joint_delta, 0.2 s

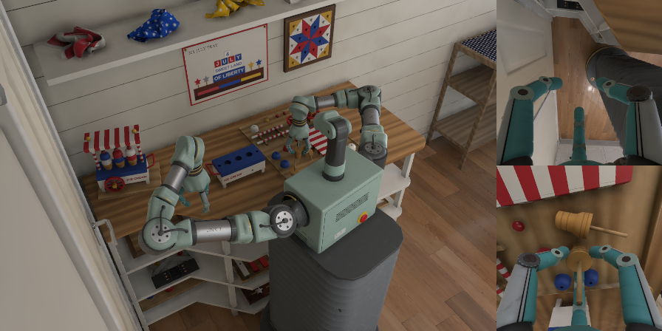R joints 91 53 -98 108 -122 100 72, 471 -280 55, 0 0 -100, -68 74 0, 37, tips 0 -26 146, 23 13 147, -23 13 147. L joints 134 71 -100 128 -108 134 -54, 304 336 280, 0 0 -100, 42 -91 0, 60, tips 0 38 147, 33 -18 146, -33 -19 147. Torso joints 322. Base. Camera -633 795 1395, 59 -43 -68, -62 -79 -4

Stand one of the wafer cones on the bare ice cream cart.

R500500500500500500500483t500507497i490494495m510494495 L500500500500500500500501t500500499i500500500m500501500 B500500500
